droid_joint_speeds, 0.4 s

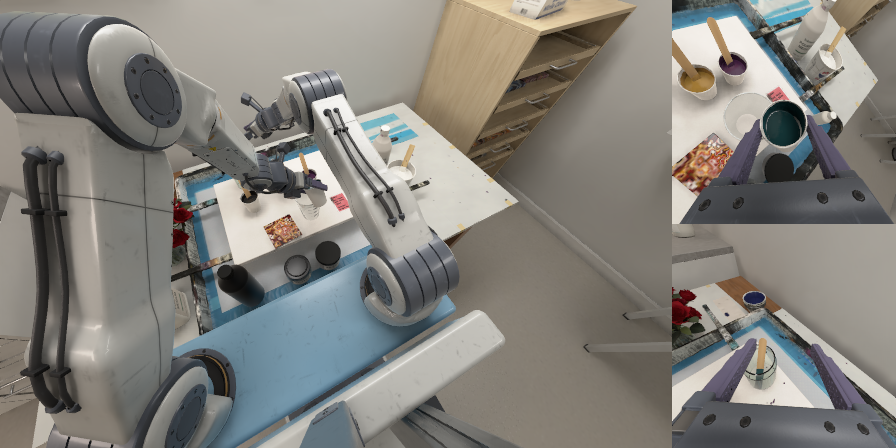R joints 0 67 61 84 36 69, 992 -37 302, 60 59 -54, 70 -71 0, 80. L joints -33 40 115 111 24 78, 664 -178 279, 22 -60 -77, -55 -73 41, 59. Torso joints 848. Camera 222 -31 814, 47 -24 -85, -45 -89 0

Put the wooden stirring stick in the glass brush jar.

[0.00, 0.00, 0.00, 0.00, 0.00, 0.00, 0.00, -0.03, 0.06, -0.07, 0.02, -0.02, 0.59, 0.28, 0.000]
